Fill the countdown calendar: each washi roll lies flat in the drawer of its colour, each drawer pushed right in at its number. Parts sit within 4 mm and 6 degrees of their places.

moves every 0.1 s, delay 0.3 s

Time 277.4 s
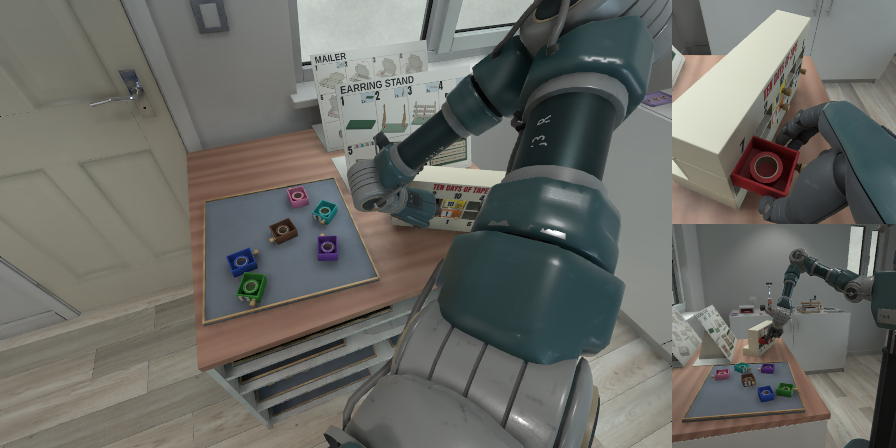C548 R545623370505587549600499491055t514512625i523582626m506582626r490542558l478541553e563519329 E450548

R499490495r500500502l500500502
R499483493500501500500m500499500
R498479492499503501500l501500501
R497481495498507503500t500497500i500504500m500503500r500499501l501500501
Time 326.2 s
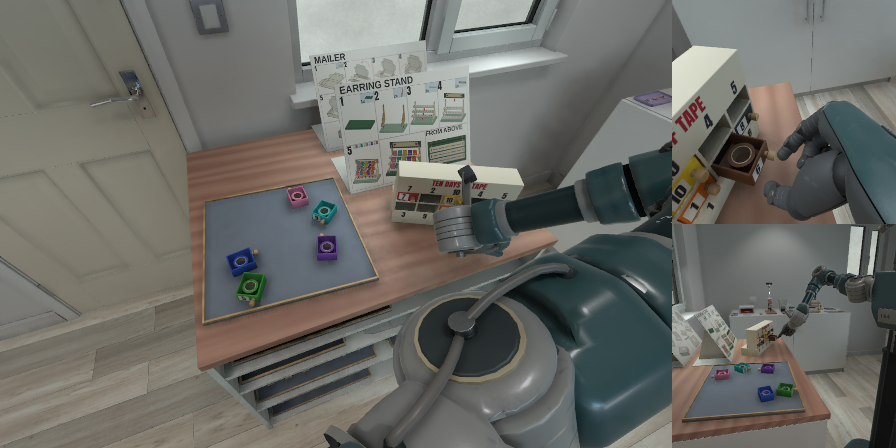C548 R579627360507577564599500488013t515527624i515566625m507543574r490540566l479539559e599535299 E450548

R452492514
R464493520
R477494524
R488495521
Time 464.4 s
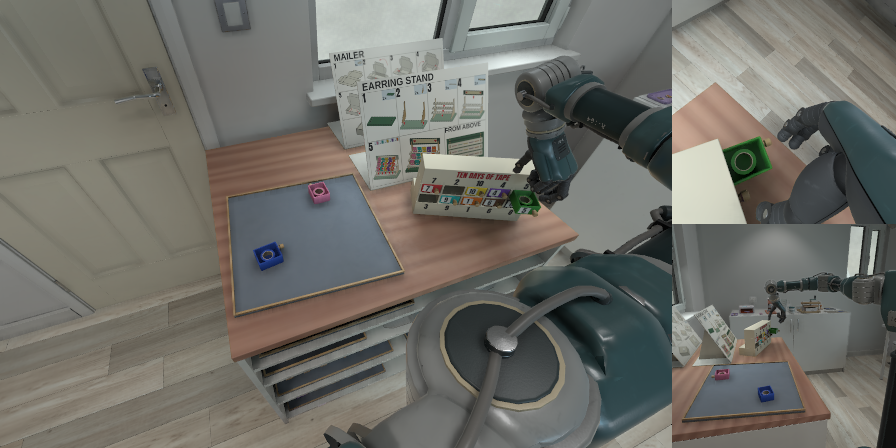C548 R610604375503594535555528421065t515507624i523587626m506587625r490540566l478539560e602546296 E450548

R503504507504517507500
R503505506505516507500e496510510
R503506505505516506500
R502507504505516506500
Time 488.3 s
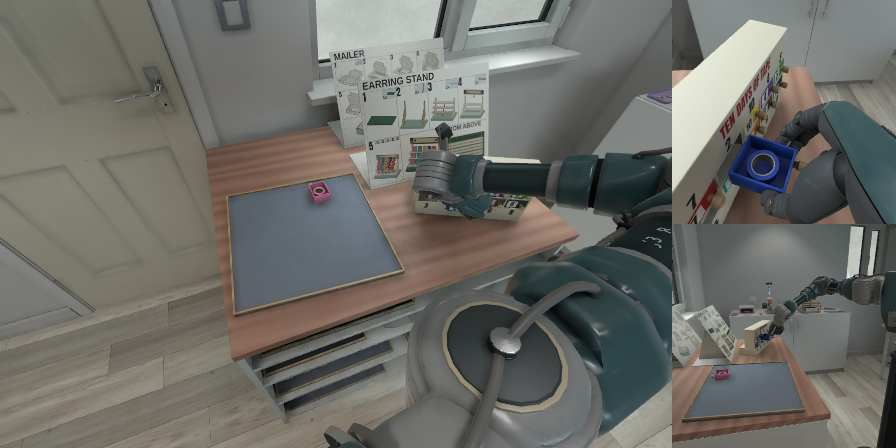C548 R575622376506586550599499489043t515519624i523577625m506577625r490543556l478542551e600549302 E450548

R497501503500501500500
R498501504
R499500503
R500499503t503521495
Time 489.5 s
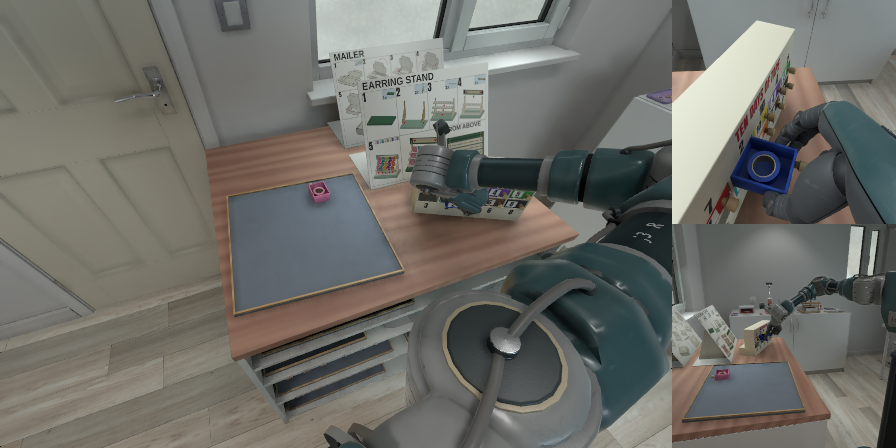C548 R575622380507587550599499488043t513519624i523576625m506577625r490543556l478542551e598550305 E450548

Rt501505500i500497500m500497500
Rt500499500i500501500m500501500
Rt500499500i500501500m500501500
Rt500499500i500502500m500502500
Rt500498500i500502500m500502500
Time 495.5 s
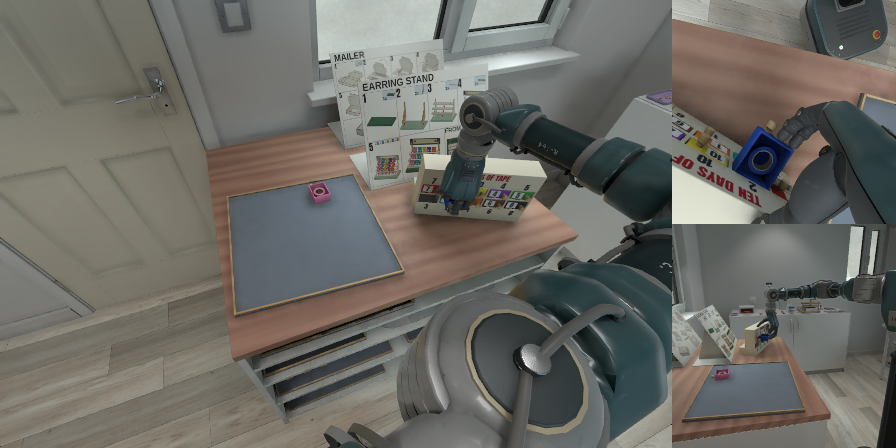C548 R572616382508576565491565425079t515494623i524587625m506587625r490540566l479539560e602556298 E450548

R501504501502500499500t501530498i499498500
R501504502502500499500t501530497m501497500
R501505502502500499500t500529497i500496500m501496500e500506499
R501505502503500499500t500528497e500504500
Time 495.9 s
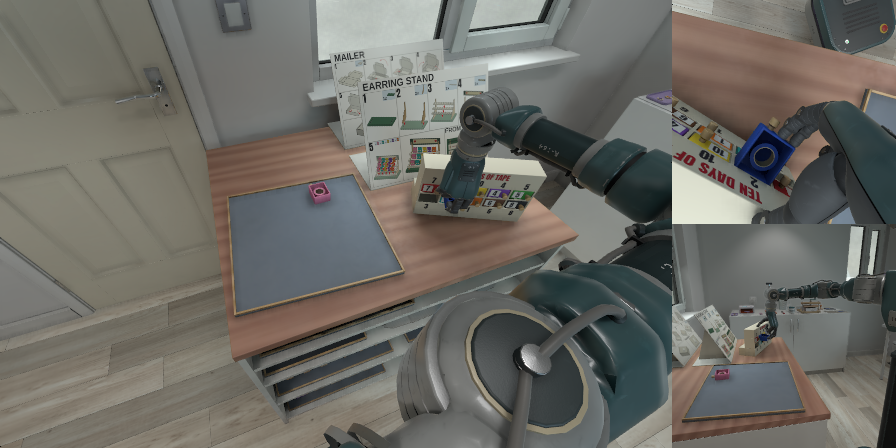C548 R573615384508573568492568427077t515498624i524590625m506590625r490540566l479539560e602556298 E450548

R501505501503500499500t500527497i500495501m501495500e501501498
R502505501503500499500t500527497e501500498
R501505502503499499500t500526497e501502497
R501504502504499499500i501496500m500496500
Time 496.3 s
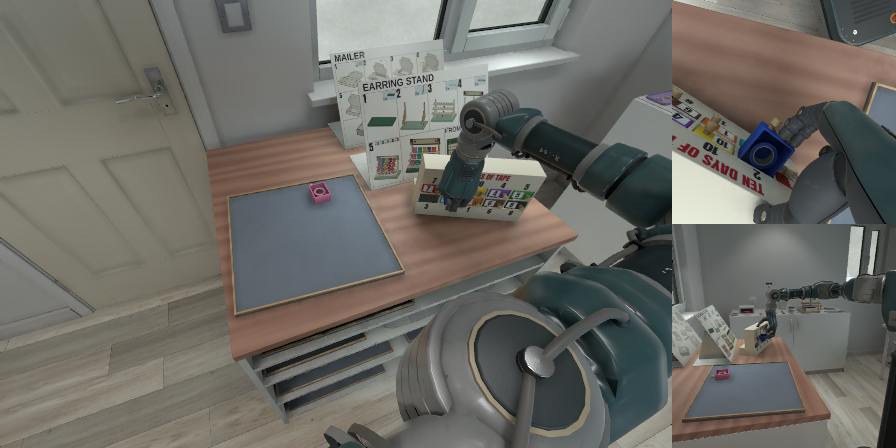C548 R573614385508569572492572431070t516504624i523589625m506589625r490540566l479539560e603557297 E450548

R500504502504500499500t500525497
R500504502503500499500t500523498m500496500
hold
R500504500500500499500
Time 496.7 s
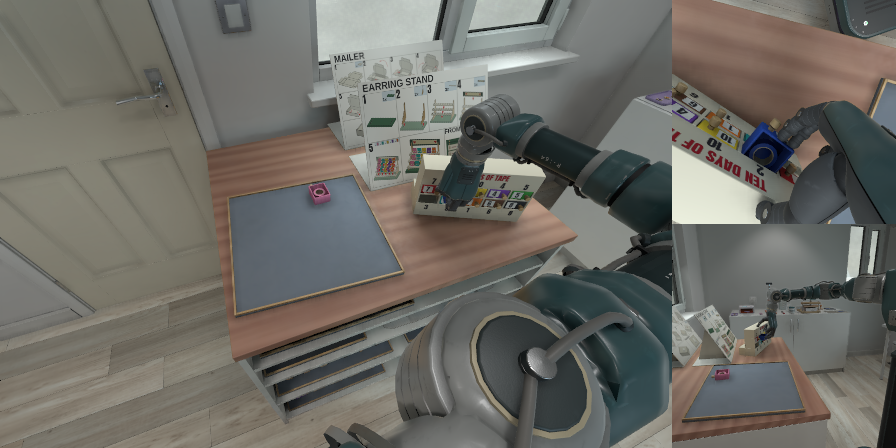C548 R573615386508564576493576436064t515508624i524587626m506587625r490540566l479539560e603559295 E450548

Rt500520499
hold
Rt500519499
R500502500497500500500i500499500
R500500499495500500500t499519499
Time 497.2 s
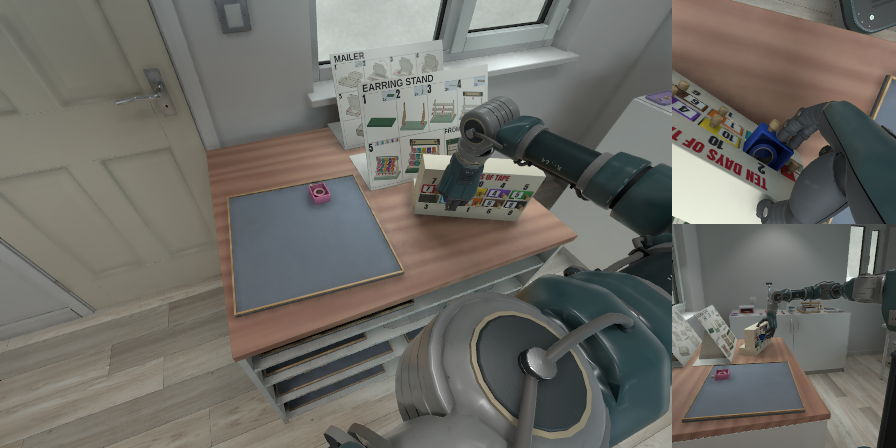C548 R573615387509562578493578438063t515509624i524586625m506587625r490540566l479539560e604559294 E450548

R499498499493500500500t500518499m500498500
R499496499493500500500t500516499m500499500
R499494500492500500500t500514499i500501500m500501500
R500493501492499500500t500508499i500497500m500497500
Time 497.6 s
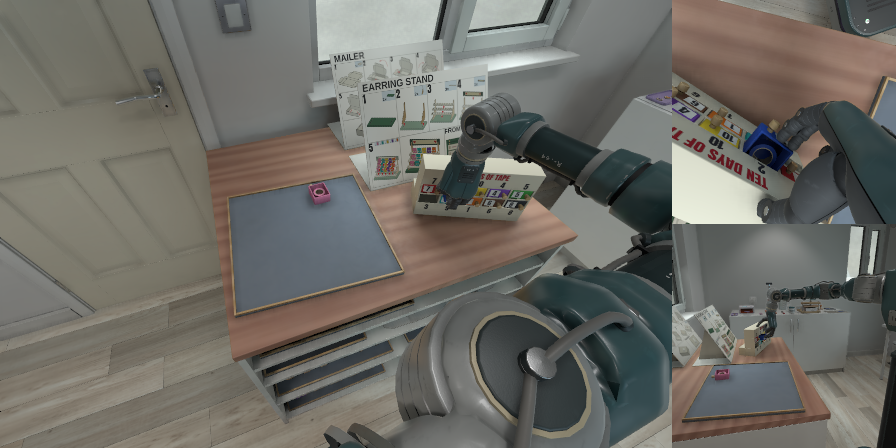C548 R573614387509565575492576435060t514510625i524586625m506585625r490540566l479539560e603558295 E450548

R500492504491499501500t501499500i500495500m500495500
R501493506491499501500t501495500
R500496505492499501500t501497500i500497500
R500500501495500500500
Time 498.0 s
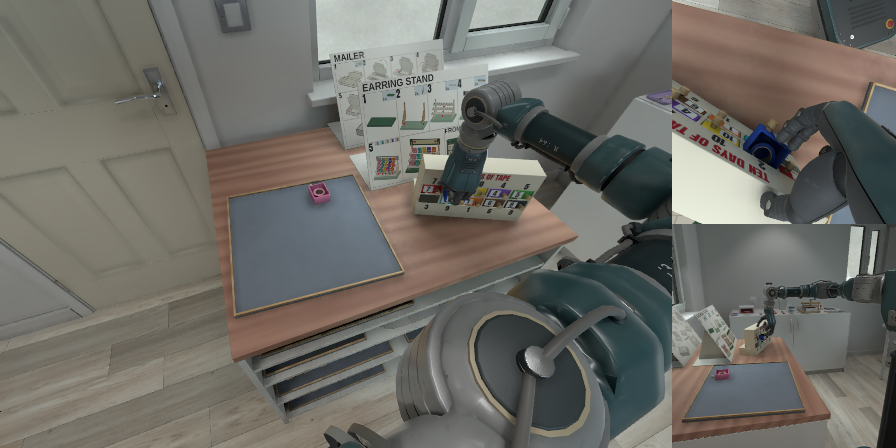C548 R573612387508573568493569428051t514517624i524584626m506583625r490540566l479539560e601557298 E450548

R499504496i500499500
R499507491501500500500
R499508490503500500500
R500510491506500499500
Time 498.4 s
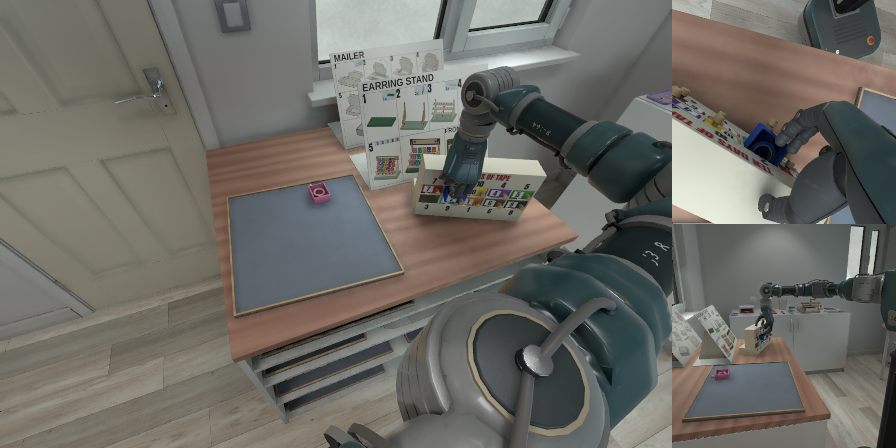C548 R574611388507579561492561421051t515514624i524580626m506580625r490540566l479539560e598556303 E450548

R500512492509500498500t500507500e508507484
R499514493511500499500t500511500e509508481
R499512496511500499500t500516500e507504485
R500510497508500499500t500521500
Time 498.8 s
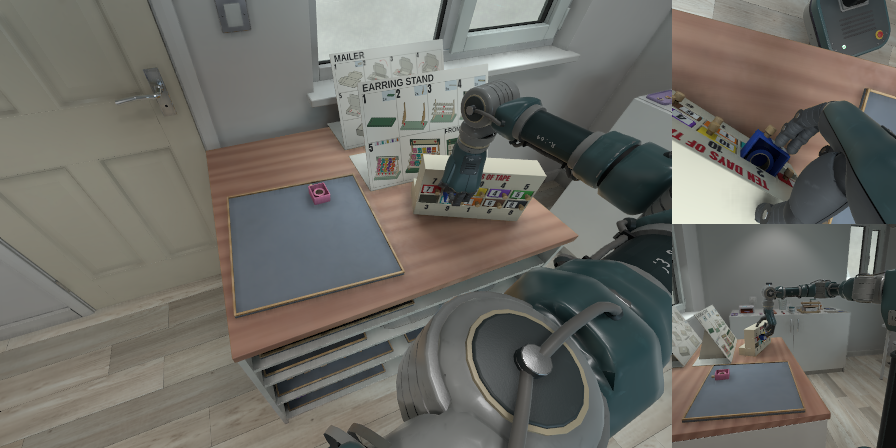C548 R573614385507575566493567426061t515504624i524580626m506580625r490540566l479539560e601556300 E450548

R500507499505500499500t501524499
R500505500503500499500t501528499
R500504501503500499500t501530498
R500504502504500499500t501532497m500498500
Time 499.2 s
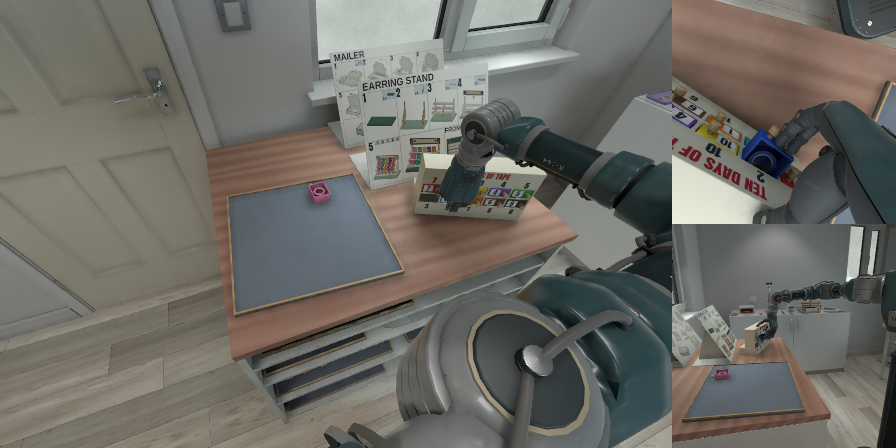C548 R573616385508563577494577437066t515499624i524580626m506580625r490540566l479539560e604557294 E450548

R500504503505499499500t501534497i500498500m500497500
R500504502506499499500t501534496
R500505502506500499500t501535495m500496500
R500505502506501499500t501535495i500497500
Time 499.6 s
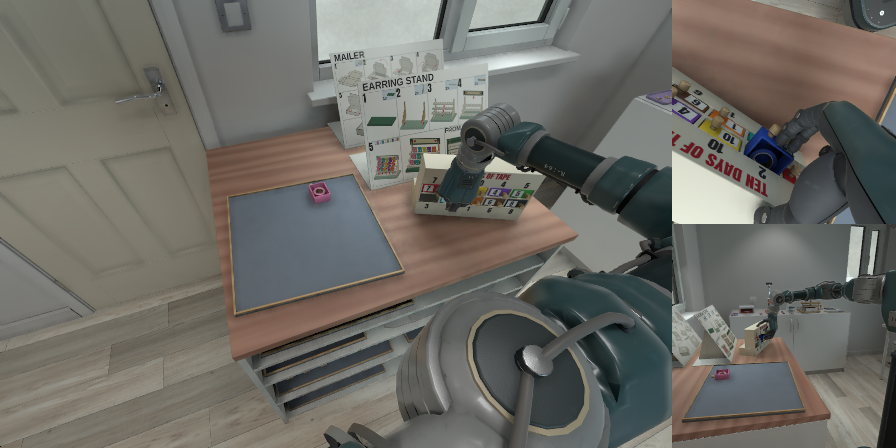C548 R574616387509558581495581442063t515503624i524581626m506582625r490540566l479539560e605558292 E450548

R500505501506500499500t502535494m500495500
R500505501505500499500t502535494
Rt502535493
Rm500494500
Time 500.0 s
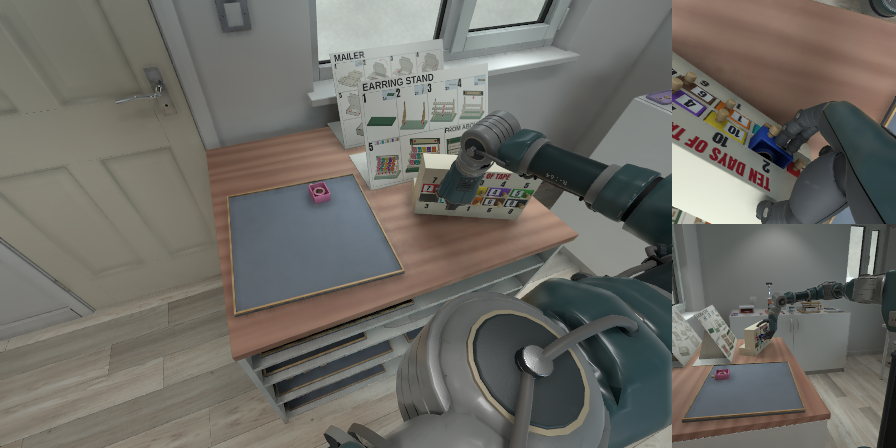C548 R574615388509550586495587450058t515509624i524580626m506582625r490540566l479539560e605558290 E450548

Ri500497499
Rm499493499
R499506499500500500500
R500506500502500500500t502534492m500492498
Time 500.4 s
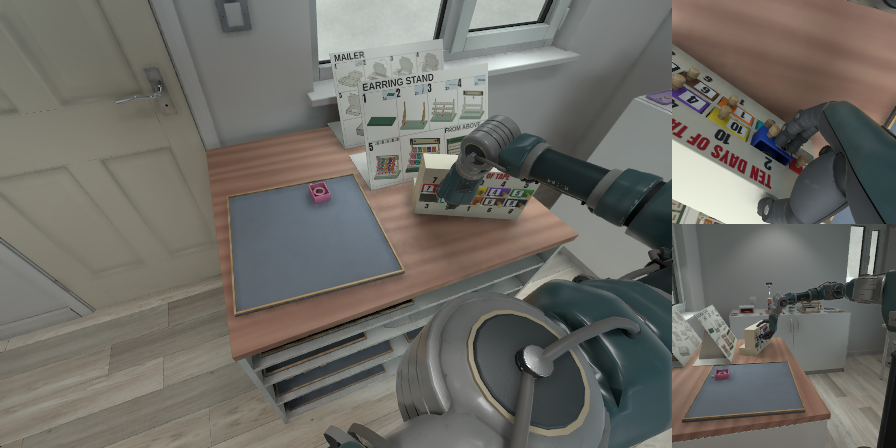C548 R574615389509547588496588454055t515511624i524580626m507582626r490540566l479539560e606558289 E450548

R500506500505500499500m500493499
R500507500507500499500i499499500m500493499
R500507500508500499500t502532493i499500501
R499507500508500499500t502531493e502508492
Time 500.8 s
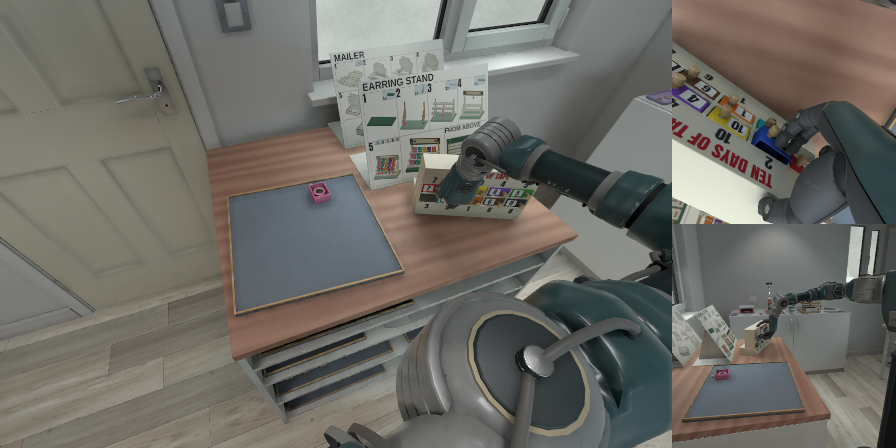C548 R574615389509544589496590456052t515512624i524578625m506580625r490540566l479539560e606558289 E450548

R499506500509500499500i500501501e501509493
R500506500509500499500t502530494m500496500e501510492
R500506500507500499500t502529494e501506494
R499506499504501499500t502528494m500497500e500505498
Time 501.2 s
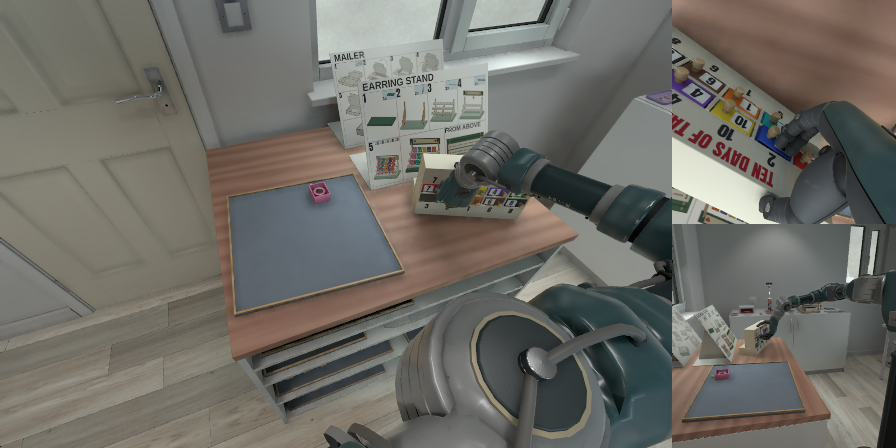C548 R574615390509533594497594467049t515514624i523578626m506578625r490540566l479539560e607560286 E450548

Rt502527494i501501499
Rm500498501
Rt502526495
Rm500499501
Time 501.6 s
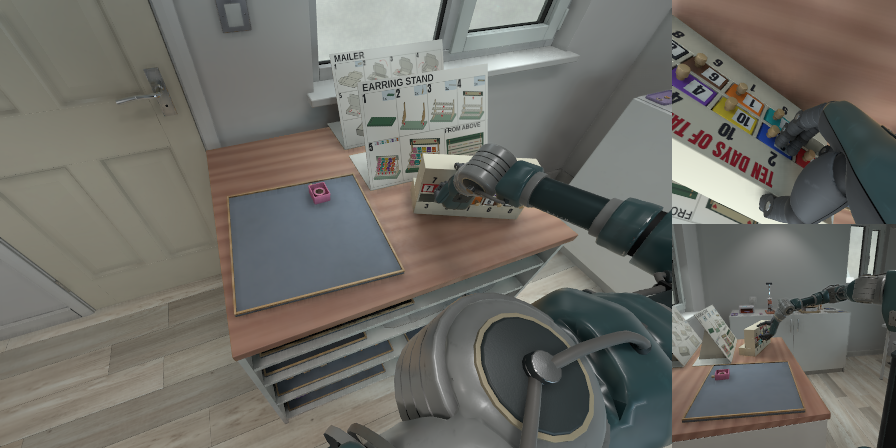C548 R574615391510525596498597476049t515515624i523579626m506577625r490540566l479539560e607563283 E450548

R500504499499500500500t502525495m500500501
R500502498498500500500
R500500498496500500500m500501501
R500498497494501500500t501524496
R499495496492501500500t501522496
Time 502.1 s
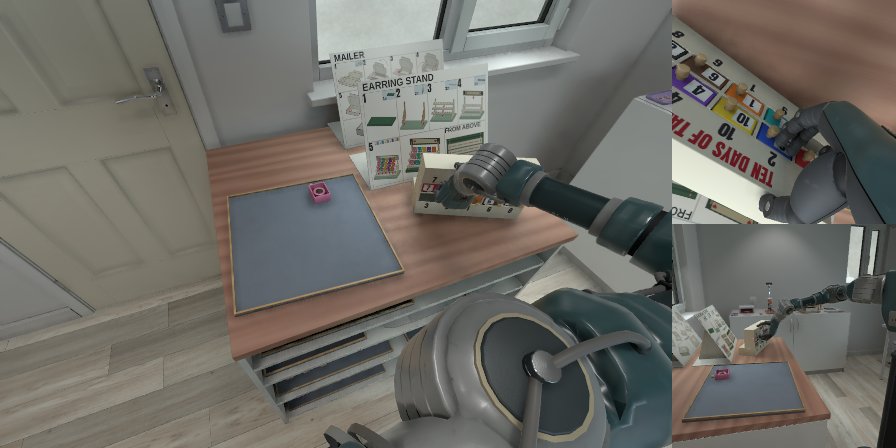C548 R574615391509525596498597475049t515515624i524580625m506578625r490540566l479539560e607563283 E450548

R499493494490500501500
R499492491486500501500t501516497m500501500
R499490489483500501500t501512497
R497489489481500502500t502507498
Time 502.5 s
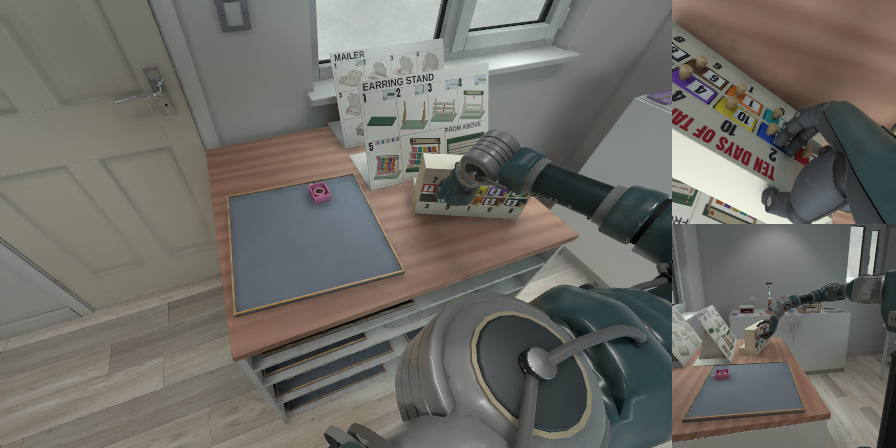C548 R574613390510534594497594466043t515521624i524580625m506578626r490540566l479539560e607560284 E450548

R495489492482499502500t501500500
R490490496484495501500t500485502
R484492501487490500500t499485502i500498500m500498499
R479494505490486500500t499482502i500503501m500504500
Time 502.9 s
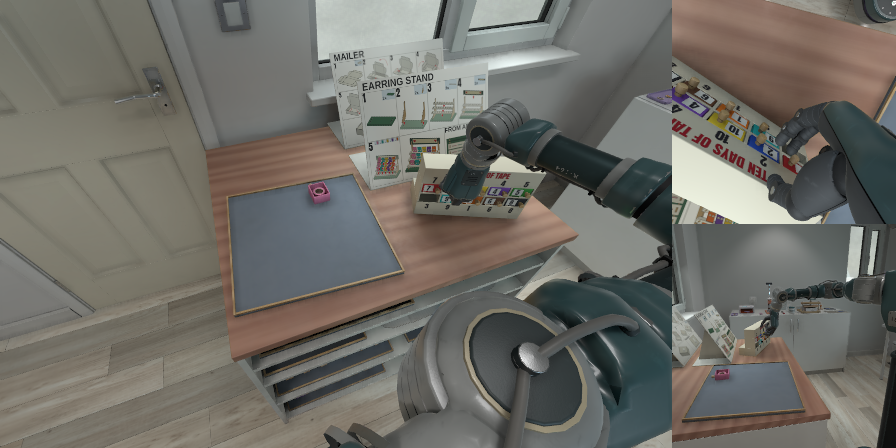C548 R573610385508556583495583444032t516533622i524580625m506579626r490540566l479539560e606556288 E450548

R476496507492484500500t499488501i500504501m500505500e489500523
R475497508493483499500e487502525
R474498509493482499500t500497500
R474499509493482498500
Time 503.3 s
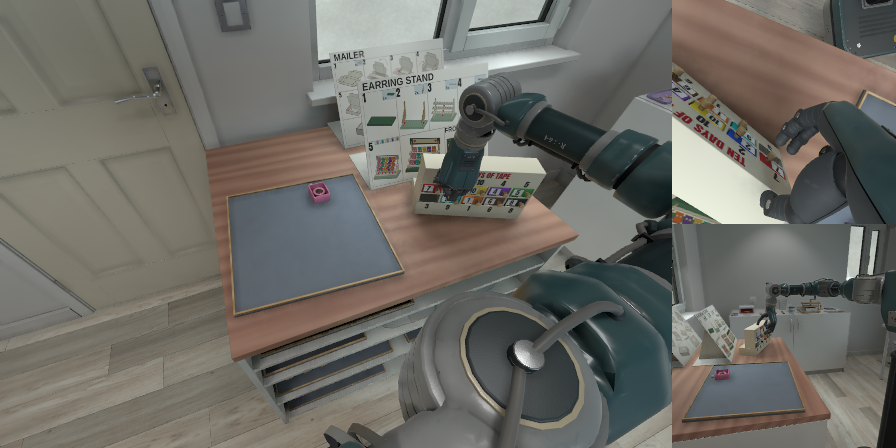C548 R566607385496570572505572431051t515515624i524581626m506581626r490540566l479539560e603554296 E450548

R474500508493483497500
R474501508493483497500
R474501508493483497500
R474502509494483497500
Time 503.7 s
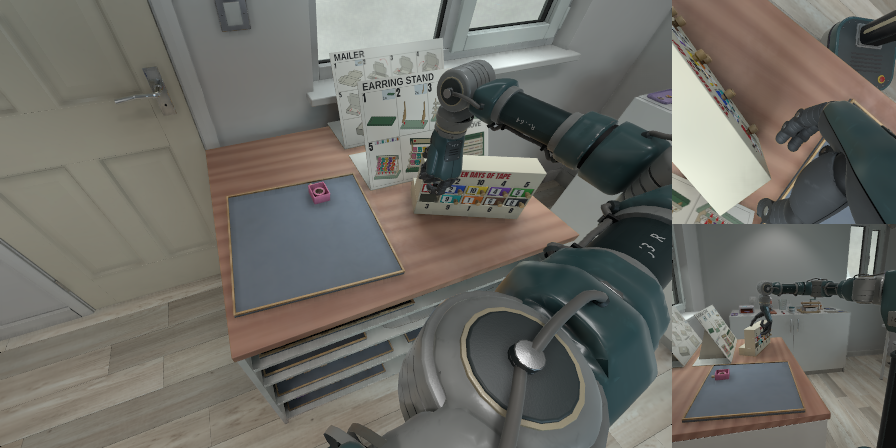C548 R555607389481577561525564427059t515510624i524583626m506584626r490540566l479539560e597554306 E450548

R474502509494483496500
R474503508494482496500
R474504508494482495500
R475504508495483495500
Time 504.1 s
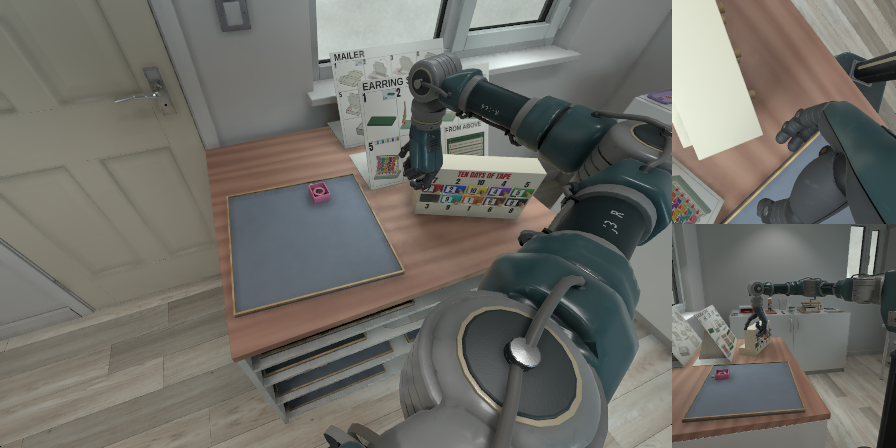C548 R544608392471584547545555430059t515510624i524583626m506584626r490540566l479539560e589553317 E450548

R475505508496483495500
R475505508496483494500
R474506507496483494500
R474507507496483493500
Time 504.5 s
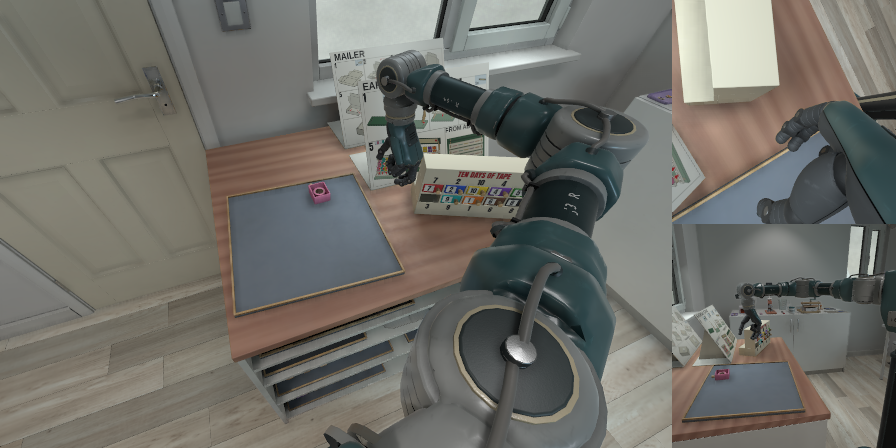C548 R533610395467589531566545440059t515510624i524583626m506584626r490540566l479539560e579553326 E450548

R475508507497483493500
R475508507497483493500e469500516
R475508507498483493500
R475508507498482493500
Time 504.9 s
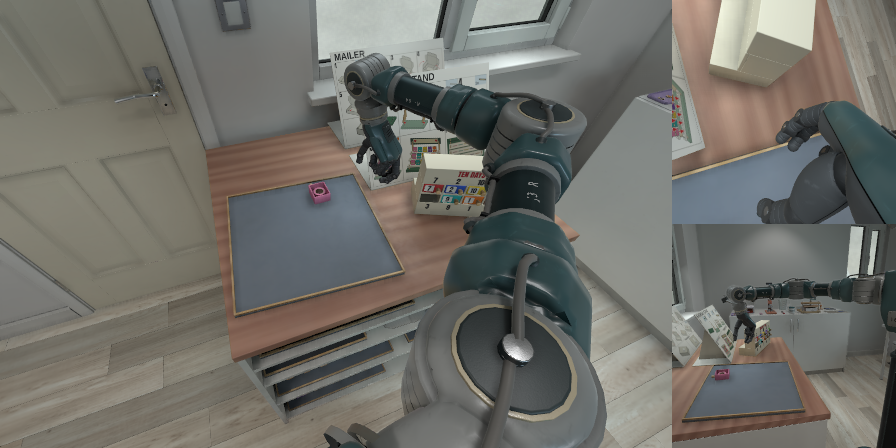C548 R523614398469594517583535456059t515510624i524583626m506584626r490540566l479539560e567554334 E450548

R475510507498482493500
R475510507499483493500
R475511506500483493500
R476511505500483493500
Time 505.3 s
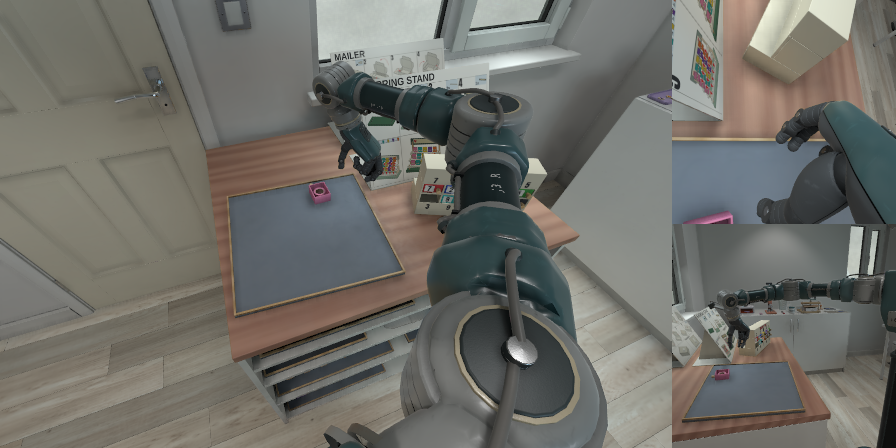C548 R512618401476597505594524478059t515510624i524583626m506584626r490540566l479539560e554555340 E450548

R476512505501483493500
R476512506501483492500
R476512506501483492500
R477512505502483493500
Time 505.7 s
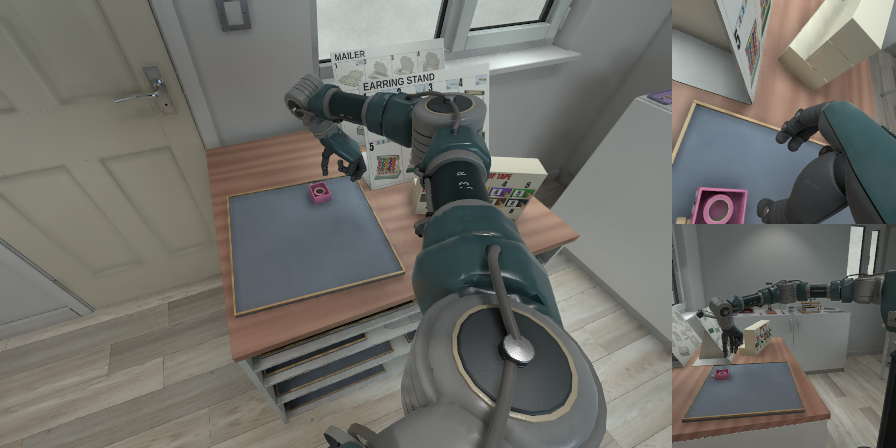C548 R502623404486599499599514502059t515510624i524583626m506584626r490540566l479539560e542556343 E450548

R479512504502484494500
R484509502502488495500
R490506501502492497500
R495502500501496499500
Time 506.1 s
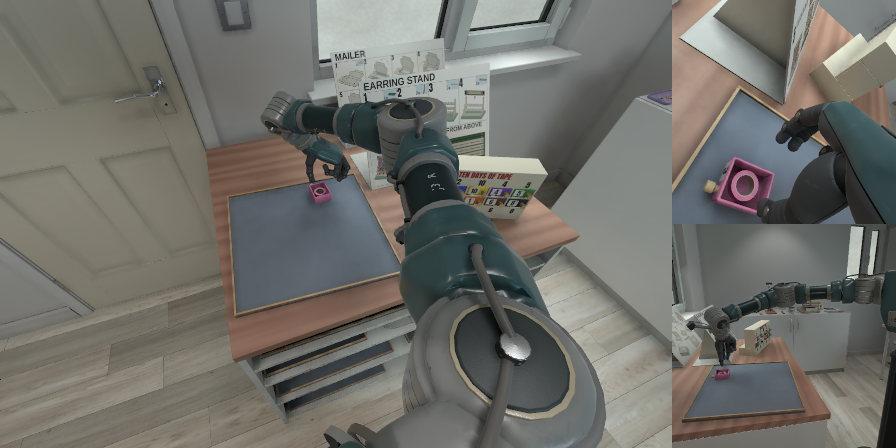C548 R493629407497600499596504527059t515510624i524583626m506584626r490540566l479539560e530559344 E450548

hold
hold
hold
hold
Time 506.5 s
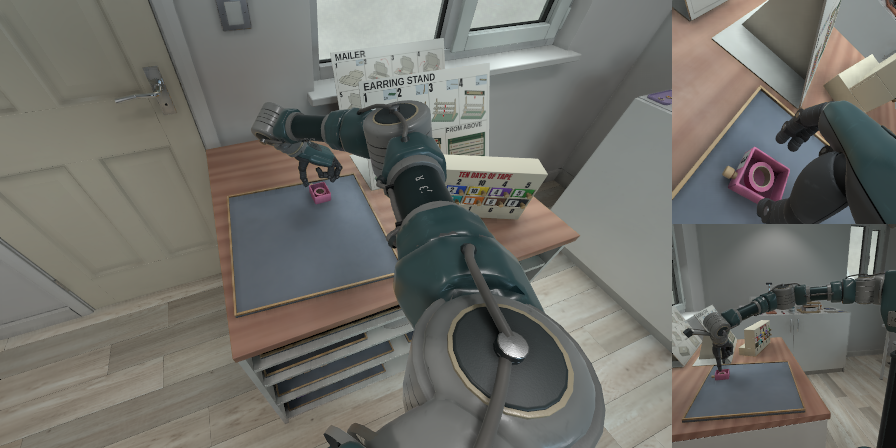C548 R489631408501600500593499537059t515510624i524583626m506584626r490540566l479539560e526560344 E450548

hold
R501499498
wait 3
R501501498
R501504498
R500509498
R500514498
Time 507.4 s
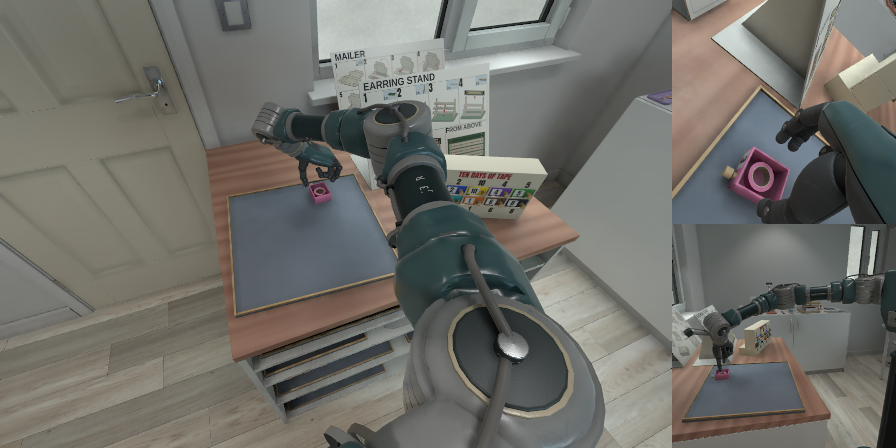C548 R489631408501600500593500537059t515510624i524583626m506584626r490540566l479539560e526560344 E450548

R500517498
R500516498t500503500i499499500m500497500
R500511498t500509500i499493500m500491500
R500506498t500511500i500489500m500489500
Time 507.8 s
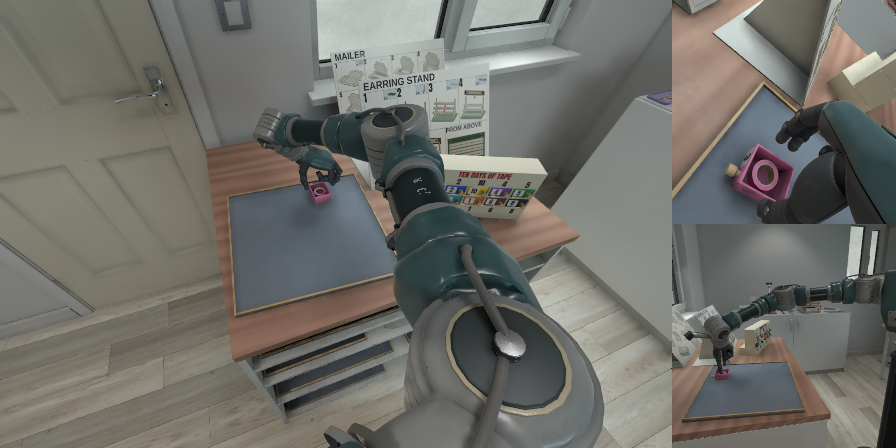C548 R489635408501600500593500537059t515510624i524583626m506584626r490540566l479539560e525562344 E450548

Rt500504500i500495500m500494500
Rt500500499i500499499m500499499
Rt501508499i499496499m500495499r500500499l500500499
R500500498t501517497i499492498m500492497r500500497l500500497
